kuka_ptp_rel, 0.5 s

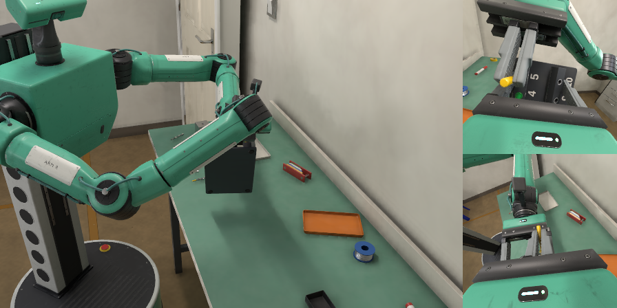R joints 77 1 -47 63 -77 95 -57, 624 131 278, -39 68 -62, 87 49 -1, 7. L joints 77 54 -86 115 -76 -1 -24, 616 67 238, 49 -87 -3, -87 -49 0, 94. Torso joints 563. Camera 1077 -870 857, -38 77 -51, 89 45 1

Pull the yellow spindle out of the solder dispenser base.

R: PTP_REL {A1 2.98, A2 2.20, A3 1.96, A4 -1.14, A5 2.72, A6 3.25, A7 0.99}
R: GRIP(0.0)
L: PTP_REL {A1 -3.05, A2 -0.67, A3 2.17, A4 -0.92, A5 -0.96, A6 1.31, A7 -0.74}
L: GRIP(84.4)
